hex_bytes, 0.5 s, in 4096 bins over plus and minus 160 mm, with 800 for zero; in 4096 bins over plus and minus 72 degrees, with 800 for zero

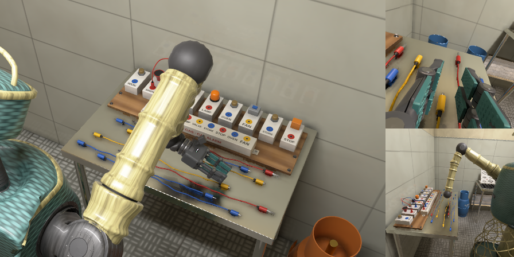R 150 1275 1004, 84 34 -42, -45 2 -89, 30. Base. Camera 2198, 3 72 69, 100 -4 0

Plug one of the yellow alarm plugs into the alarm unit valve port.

72480585880D80D7FEBBF800800800
